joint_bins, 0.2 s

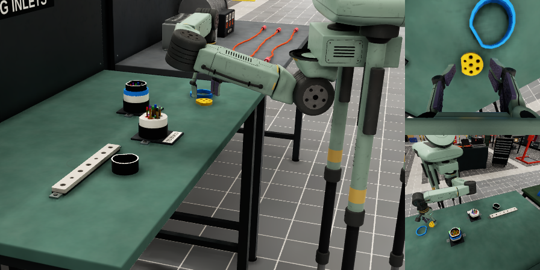R joints -4 106 82 107 72 92 -46, 510 -367 890, 0 0 -100, -86 -51 0, 71. Torso joints 586. Base. Camera 546 1578 1460, -1 -94 -35, -100 1 2

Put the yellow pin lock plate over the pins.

128 125 132 130 132 125 126 150 128 128 128 128
